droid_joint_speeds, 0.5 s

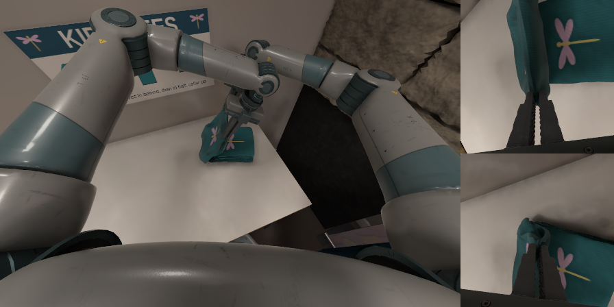R joints 83 16 -85 74 -81 71 51, 693 51 194, -3 43 -90, 7 -90 -44, 6. L joints 98 6 -107 97 98 -99 93, 532 40 195, -3 43 -90, 7 -90 -43, 8. Torso joints 756. Base. Head 3 56. Camera 128 3 669, 55 3 -83, 5 -100 0

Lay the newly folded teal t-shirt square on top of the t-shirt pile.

[-0.05, 0.05, 0.02, 0.01, 0.01, -0.03, -0.06, 0.96, -0.03, -0.07, -0.02, -0.08, -0.02, -0.02, -0.02, 0.94, 0.000, 0.000, 0.000, 0.000, 0.00, 0.00]
